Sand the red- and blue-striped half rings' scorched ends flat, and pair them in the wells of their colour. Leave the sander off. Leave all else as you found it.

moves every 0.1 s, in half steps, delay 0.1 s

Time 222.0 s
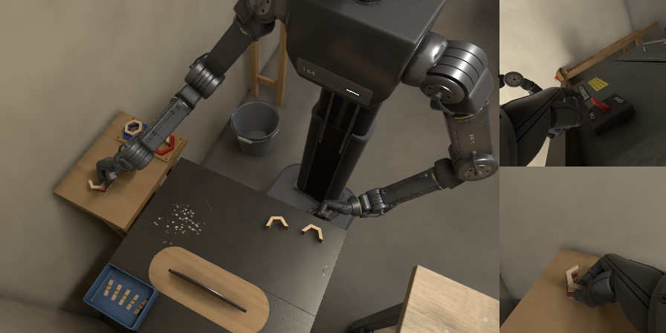C560 R382733372467587463420495560000t512531604i514547605m505537560r492534554l482533548e463684432 L548761346434526430572500431000t528435579i524408602m504467553r492469549l481469546e637687363

Rt502512496r500500498l501500498
Rm500500497r500500498
hold
Rm500500497r500500498l500500498
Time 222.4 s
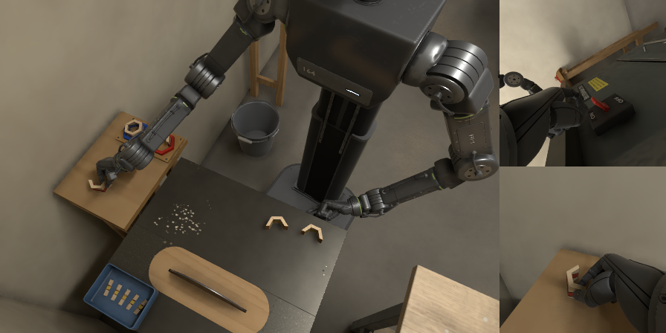C560 R382733372467587463420495560000t512531605i513547605m506537557r492534552l483533546e463684432 L548761346434526430572500431000t528435579i524408602m504467553r492469549l481469546e637687363

hold
R502490500500498500500
R506470500500494500500i502488496m500500498r499500498l500501499
R516456497498486500500
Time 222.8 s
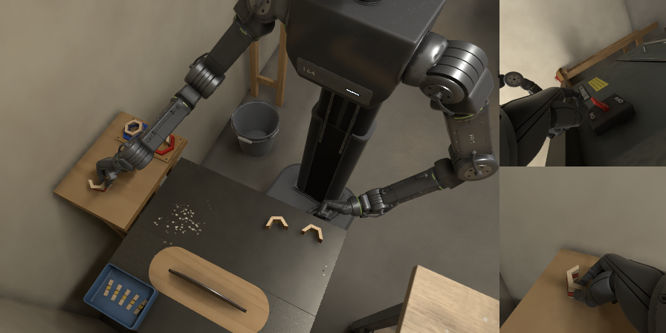C560 R382733372467587463420495559000t512531605i513547605m506537555r492534550l483533544e463684432 L548761346434526430572500431000t528435579i524408602m504467553r492469549l481469546e637687363

R532458494500468500500
R547470486500452500500
R557482484500440500500m500501499r500501499l500501499
R563492481500436500500
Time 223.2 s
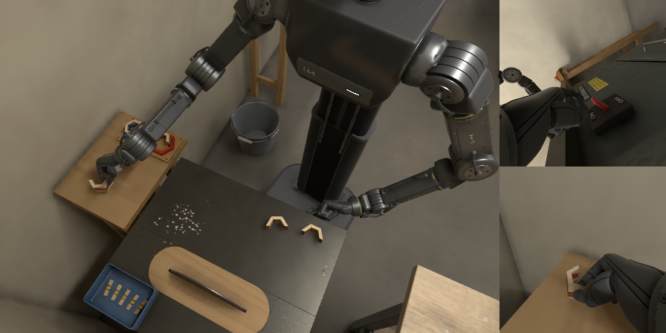C560 R387727370474587457410495544000t512531605i513547606m506537553r491534549l482534544e463684439 L548761346434526430572500431000t528435579i524408602m504467553r492469549l481469546e637687363

R563496479498434500500e487476569
R563500479498434500500e481468564
R563498479498434500500r500501499
R563500481500434500500
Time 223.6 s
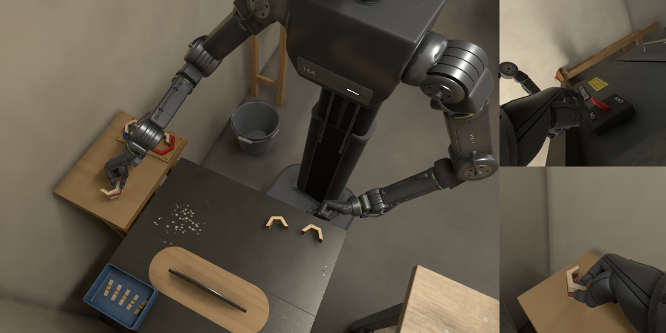C560 R397726366491587451401495509000t512531605i513547606m506538553r492535548l482535543e462681450 L548761346434526430572500431000t528435579i524408602m504467553r492469549l481469546e637687363

R563498479500434500500
R563498479500434498500
R563498479500434498500
R563498479500434498500
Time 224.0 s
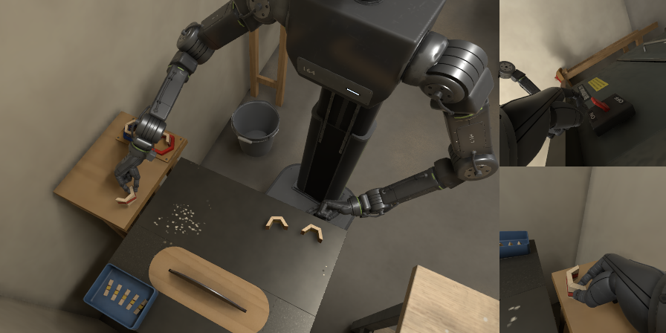C560 R408726362509587451404495472000t512531605i513547606m506538553r492535547l482535543e457674457 L548761346434526430572500431000t528435579i524408602m504467553r492469549l481469546e637687363

R565498481498434500500
R567498483498434500500
R569498489500436500500
R572498492500436500500
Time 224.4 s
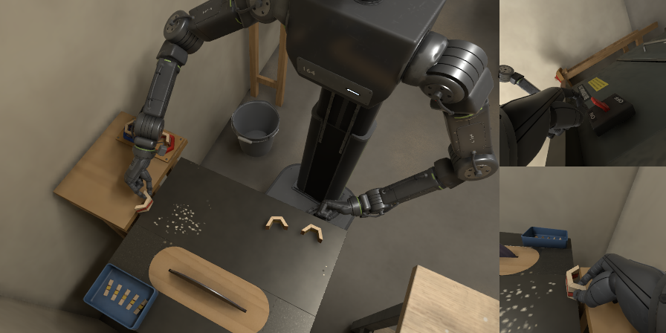C560 R419727358527587458421495439000t512531605i513547606m506538553r492535547l482535543e449665458 L548761346434526430572500431000t528435579i524408602m504467553r492469549l481469546e637687363

R576498498500436500500
R582496502500436500500
R588496501500436500500
R594494501498434500500
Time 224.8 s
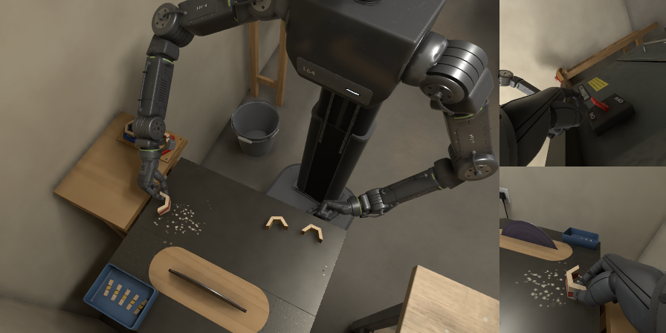C560 R432727358540587471447495415000t512531605i513547606m506538553r492535547l482535543e444656455 L548761346434526430572500431000t528435579i524408602m504467553r492469549l481469546e637687363

R596496501498434498500
R596496501498434498500t503512495r500501500
R596498501500434498500
R596498501500434500500
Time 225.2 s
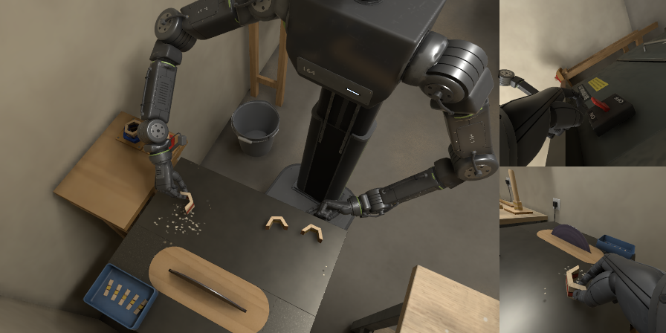C560 R448727359548587486481495402000t513531604i513547606m506538553r492536547l482535543e445659453 L548761346434526430572500431000t528435579i524408602m504467553r492469549l481469546e637687363

R594496499500434500500
R594498501500434500500
R596498501500434500500
R594502501500436500500
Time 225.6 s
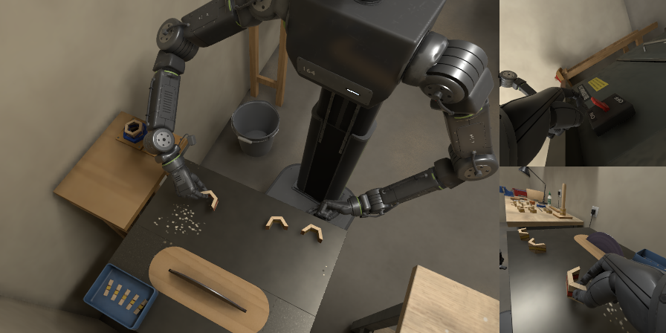C560 R463726359550587505518495402000t514531604i513547606m506538553r492536547l482535543e446663448 L548761346434526430572500431000t528435579i524408602m504467553r492469549l481469546e637687363

R588512501500442500500e508522445
R574526502500452500500
R548536502500468500500
R524538502
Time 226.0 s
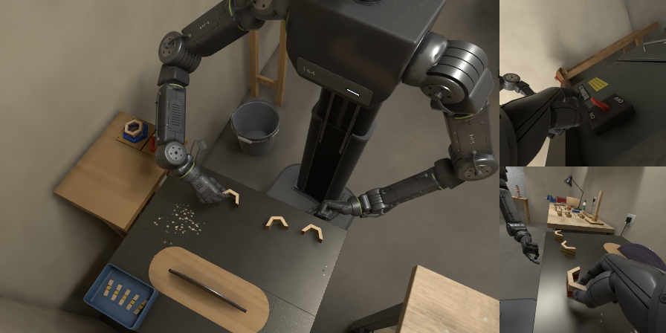C560 R477729360545587520548495412000t514531604i513548606m506538553r492536547l482535543e447667440 L548761346434526430572500431000t528435579i524408602m504467553r492469549l481469546e637687363

R508526501t501512497i502487495
hold
hold
hold
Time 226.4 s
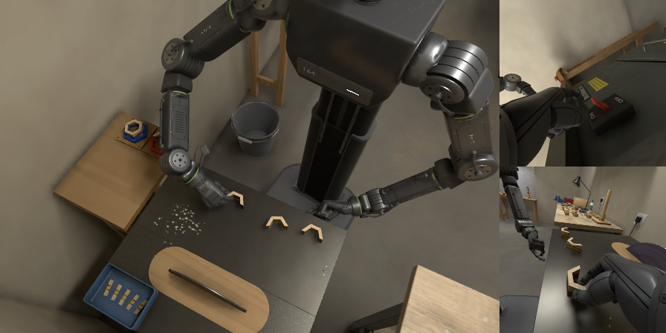C560 R478733360545587522552495415000t513531605i513547606m506538553r492536547l482535543e449670437 L548761346434526430572500431000t528435579i524408602m504467553r492469549l481469546e637687363

hold
hold
hold
hold
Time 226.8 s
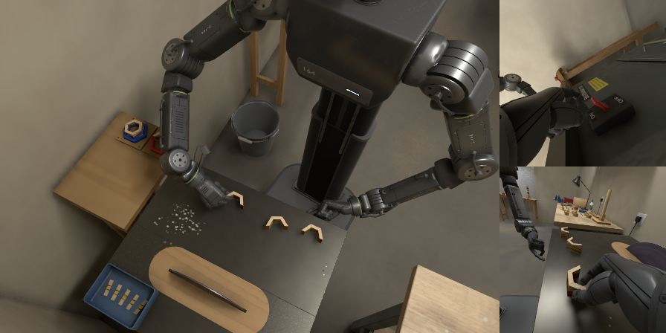C560 R478733360545587522552495415000t513531605i513547606m506538553r492536547l482535543e449670437 L548761346434526430572500431000t528435579i524408602m504467553r492469549l481469546e637687363

Rt500508497i501492497
Rt500501500i500499500
Rt500499500i500501500
Rt500498500i500501500
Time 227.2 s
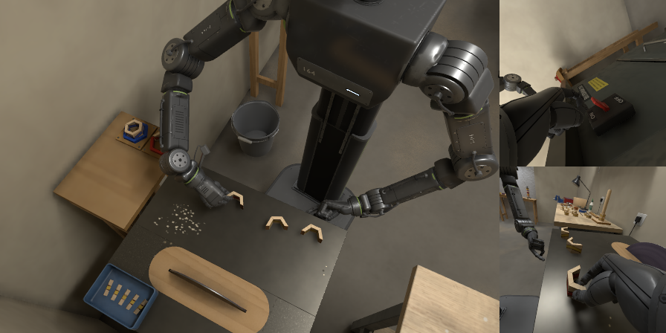C560 R478733360545587522552495415001t513530605i513548606m506538553r492536547l482535543e449670437 L548761346434526430572500431000t528435579i524408602m504467553r492469549l481469546e637687363

Ri500502500
Rt501498500i500503500
Rt500494500i499506500m500499502r500499502l500500501
Rt500495500m500499503r500498503l500499503
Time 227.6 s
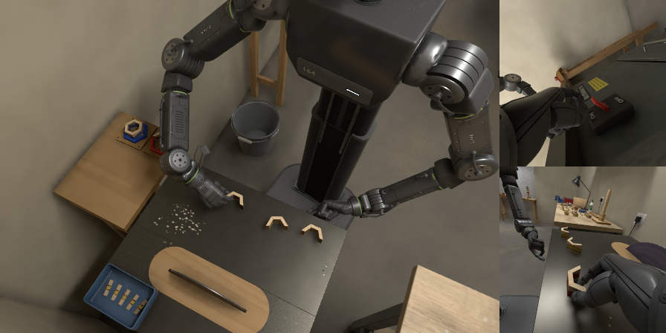C560 R478733360545587522552495415004t513528605i513551606m506538553r492536547l482535543e449670437 L548761346434526430572500431000t528435579i524408602m504467553r492469549l481469546e637687363

Rm500499506r500498506l501498504
Ri500501499m500500504l500499504
hold
Rm500500502r500500502l500500502
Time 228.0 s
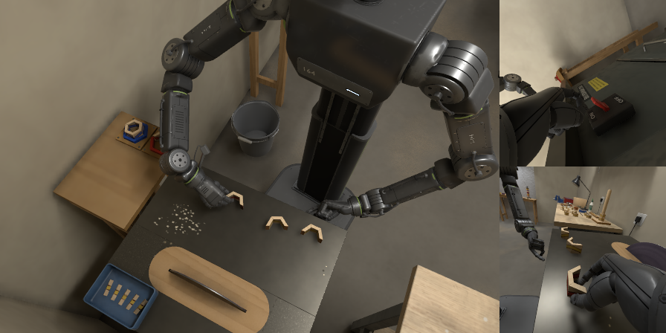C560 R478733360545587522552495415010t513524605i513555605m506537558r492534553l482533547e449670437 L548761346434526430572500431000t528435579i524408602m504467553r492469549l481469546e637687363

Rr500500502
Rl500500501
Rm499500502l500500501
hold
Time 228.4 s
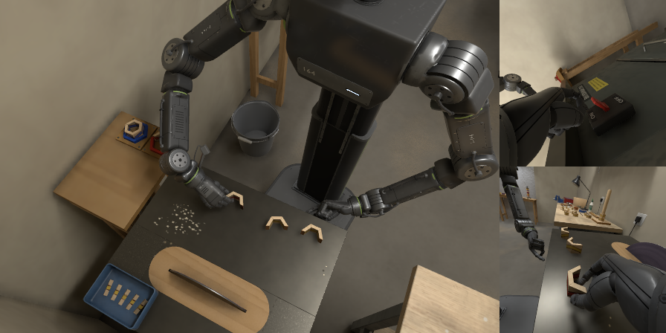C560 R478733360545587522552495415010t513523605i513555605m506537560r492534555l482533549e449670437 L548761346434526430572500431000t528435579i524408602m504467553r492469549l481469546e637687363

hold
R502478502500502500500m500500502l501500501
R502458502500508500500t500501499
R504452504500528500500
